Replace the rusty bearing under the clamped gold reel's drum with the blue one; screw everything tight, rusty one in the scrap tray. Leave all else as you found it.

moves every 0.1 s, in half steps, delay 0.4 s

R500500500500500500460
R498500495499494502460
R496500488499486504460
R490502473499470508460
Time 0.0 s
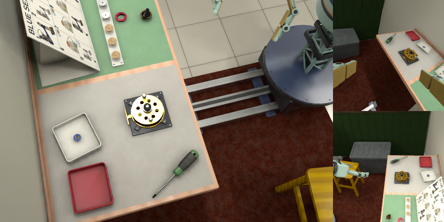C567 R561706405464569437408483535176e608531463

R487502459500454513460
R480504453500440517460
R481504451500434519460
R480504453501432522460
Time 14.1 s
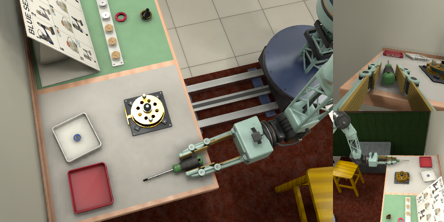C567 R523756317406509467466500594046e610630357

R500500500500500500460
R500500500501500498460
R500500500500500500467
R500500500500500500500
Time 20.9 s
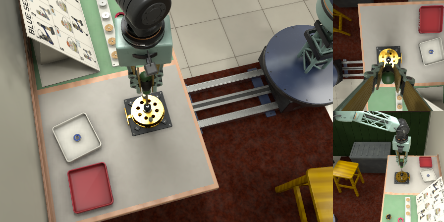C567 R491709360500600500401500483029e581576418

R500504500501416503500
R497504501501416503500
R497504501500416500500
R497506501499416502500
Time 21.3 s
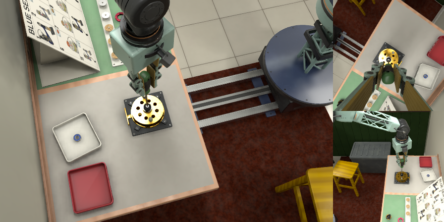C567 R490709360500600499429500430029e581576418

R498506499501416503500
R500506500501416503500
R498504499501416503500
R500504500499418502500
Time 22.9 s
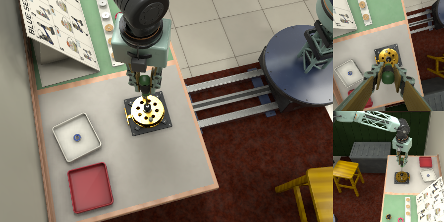C567 R490709359501600500599499490029e581577417

R500506500501472503500
R498506499500472500500
R497506501500472500500
R500506500499472502500
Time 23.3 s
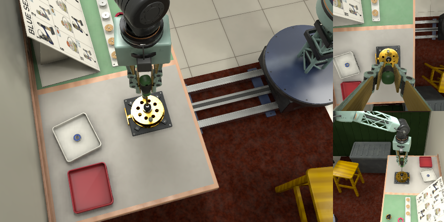C567 R490709359500600499599500511029e581576418

R500506500501472503500
R500506500501472503500
R498506499500472500500
R499506502499472502500
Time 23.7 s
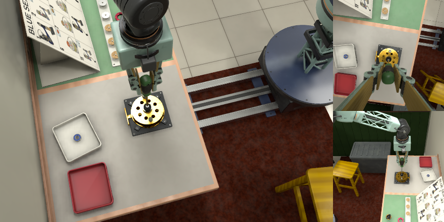C567 R490709359501600499595499531029e581577418

R500506500499472502500
R500506500501472503500
R498506499501472503500
R498506499499472502500
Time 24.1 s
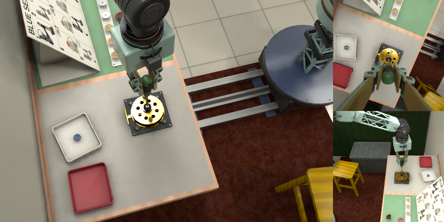C567 R490709359501600499587500549029e581577417

R499506502499472502500
R500506500499472502500
R500506500501472503500
R498506499501472503500
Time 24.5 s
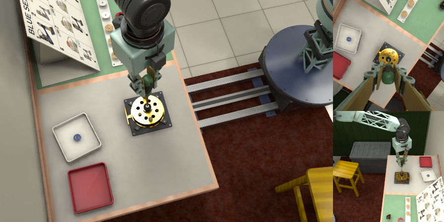C567 R491709359500600500575500566029e581576417

R498506499500470500500
R497506501499456502500
R500506500499434502500
R500506500499424502500
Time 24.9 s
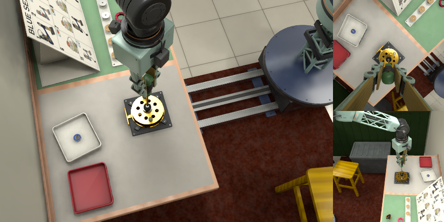C567 R491709359500600500560500580029e581576417

R500506500501438503500
R500506500499460502500
R500506500499470502500
R498506499500472500500
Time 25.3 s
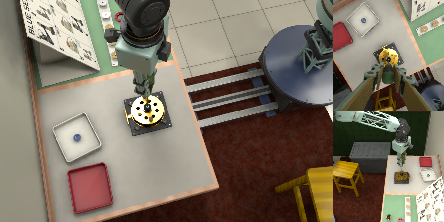C567 R491709359500600500526500597029e581576417

R498506499500472500500
R500506500499472502500
R502506501499472502500
R500506500499474502500
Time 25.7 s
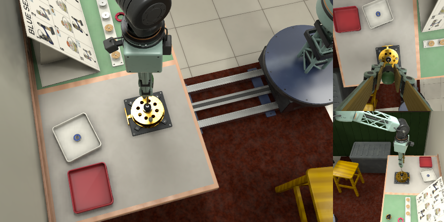C567 R491709359500600500496500600029e581576417

R500506500499484502500
R498506499500494500500
hold
hold
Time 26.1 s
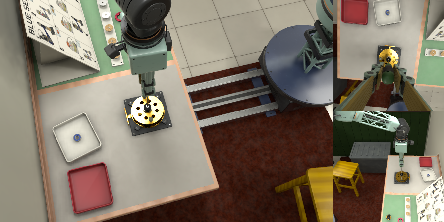C567 R491709359500600500476500597029e581576417

R502500501
R500494500499506502500
R500492500499534502500
R498494499500564500500
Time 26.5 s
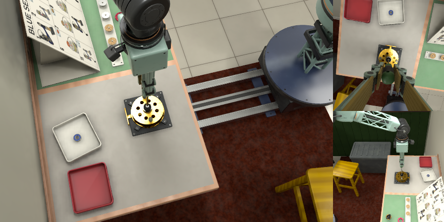C567 R490709359501600500471500596029e581577417

R500500500500580500500
R498500499500584500500
R500500500500582500500
R500500500498582499500
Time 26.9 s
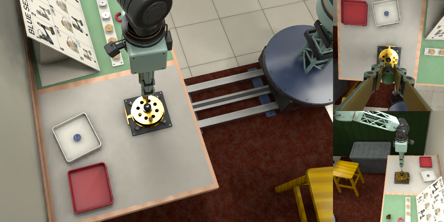C567 R491708359499600500487500599029e582575418

R500502500498584499500
R499500502500584500500
R498498499500582500500
R498500499500582500500
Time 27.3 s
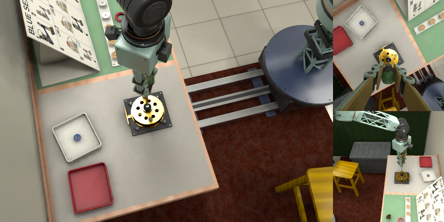C567 R490708359500600500546500589029e582576417

R500500500500584500500
R499500502500584500500
R499498502500584500500
R499500502498584499500
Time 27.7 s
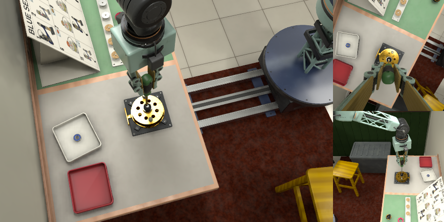C567 R490708359499600500589501546029e582575418

R500502500498584499500
R500500500500582500500
R500498500501582498500
R502500501501584498500
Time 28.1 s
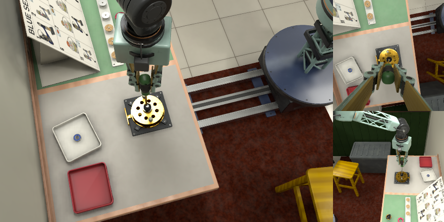C567 R490708360499600500599501486029e582576418

R502502501500584500500
R502500501500584500500
R500498500500584500500
R499500502498584499500
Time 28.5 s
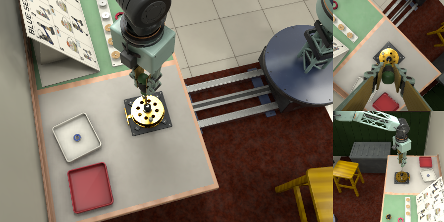C567 R490708360500600500573500432029e582576418

R500502500498584499500
R500500500500584500500
R500498500500584500500
R502500501500584500500
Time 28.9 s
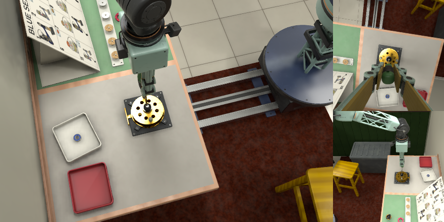C567 R490708360500600500520500402029e582576418

R502500501500584500500
R501500498500584500500
R500500500500582500500
R500500500500584500500
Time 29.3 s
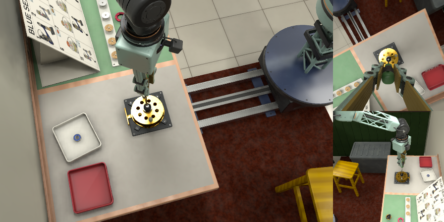C567 R490708360500600500460500408029e582575418

R500500500498584499500
R501500498498576499500
R500506500500546500500
R500510500500508500500
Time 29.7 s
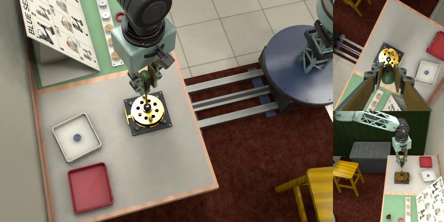C567 R491709360500600500414500448029e582575418

R500508500502464501500
R499506502501432503500
R500506500501416503500
R497506501500414500500
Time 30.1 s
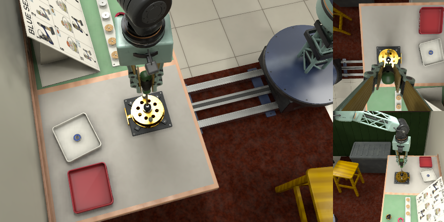C567 R491709360500600500401500489029e582575418

R497506501500414500500
R497506501501414503500
R500506500501414503500
R498506499501414503500
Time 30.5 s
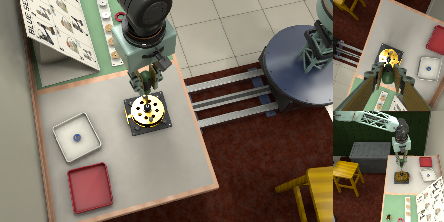C567 R491709360500600500417500445029e582576418

R498506499501414503500
R497506501499414502500
R500506500499414502500
R498506499501416503500
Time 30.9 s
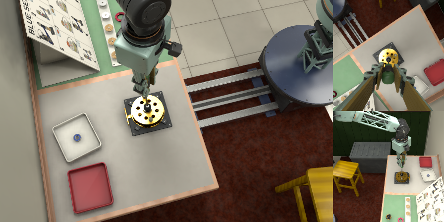C567 R491709360500600500464500407029e581576418

R500506500501414503500
R498506499501414503500
R498506499499414502500
R498506499500414500500
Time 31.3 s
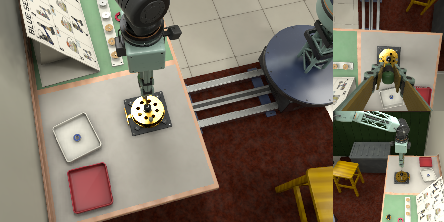C567 R490709360500600499524499403029e581576418

R500506500501414503500
R500506500501414503500
R500506500501414503500
R498506499502414501500
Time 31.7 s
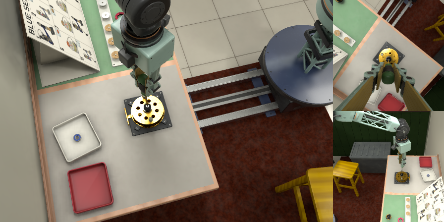C567 R490709360500600499576499435029e581576418

R500506500499414502500
R500506500499416502500
R500506500501416503500
R498506499501414503500
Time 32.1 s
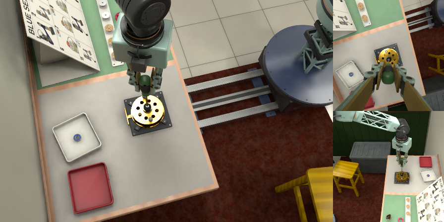C567 R490709359500600500600500491029e581576417

R500506500501414503500
R499504502499414502500
R500506500499414502500
R500506500501414503500
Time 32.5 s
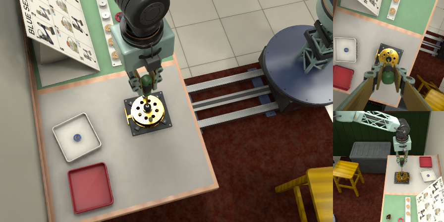C567 R490709359500600500587500550029e581576417

R500506500501414503500
R500506500501414503500
R499506502499416502500
R499506502499424502500
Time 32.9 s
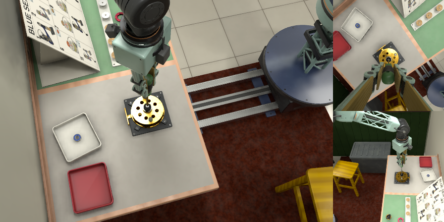C567 R490709359501600499542500591029e581576418

R500506500499454502500
hold
hold
hold
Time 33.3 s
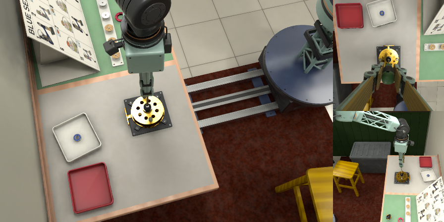C567 R491709359500600500483500599029e581576417

R498500499
R498494499499504502500
R500492500499532502500
R500496500499564502500
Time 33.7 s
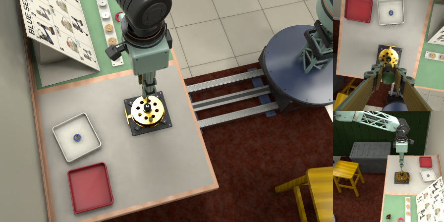C567 R491709359500600500471500596029e581576417

R500500500500582500500
R498500499501584498500
R498498499500584500500
R500500500500582500500
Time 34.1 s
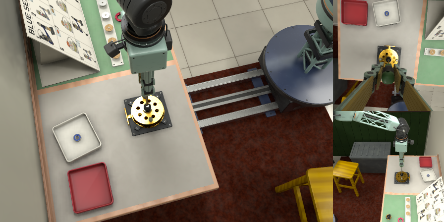C567 R491708359499600500486500599029e582575418

R500500500500584500500
R500500500498584499500
R499500502498584499500
R499500502500582500500
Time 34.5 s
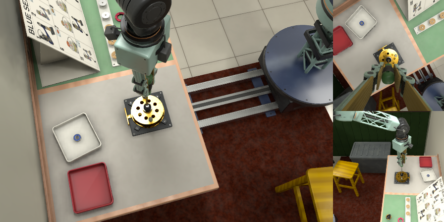C567 R490708359500600500546500589029e582576417

R500500500500582500500
R500500500500584500500
R500500500500584500500
R500500500500584500500
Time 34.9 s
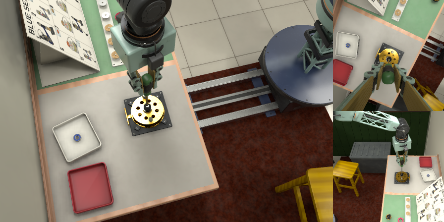C567 R490708359500600499589501546029e582575418

R500500500500584500500
R499500502500584500500
R499500502498582499500
R499500502498584499500
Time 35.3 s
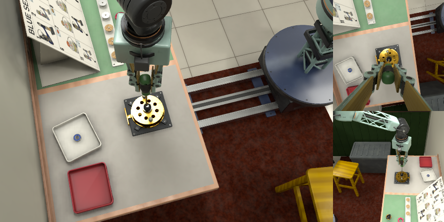C567 R490708359499600500599501487029e582575418

R500500500498584499500
R500500500501582498500
R500500500501584498500
R500500500500584500500
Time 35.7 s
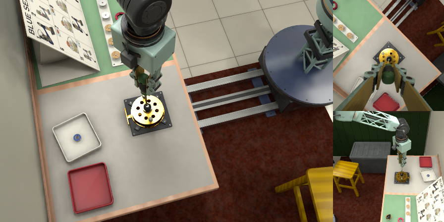C567 R490708360499600500573500432029e582575418

R502500501500584500500
R502500501500582500500
R502500501500582500500
R500500500500584500500
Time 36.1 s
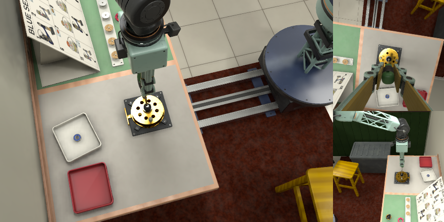C567 R490708360500600500520500402029e581576418

R500498500500584500500
R500500500500584500500
R502500501498584499500
R501500498498582499500
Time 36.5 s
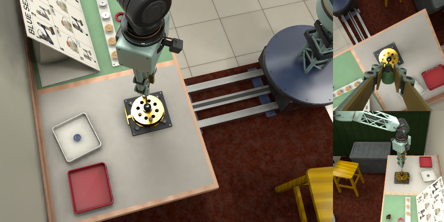C567 R491708360500600500460500408029e582575418

R501500498500584500500
R501500498500576500500
R500506500500546500500
R499508502500508500500
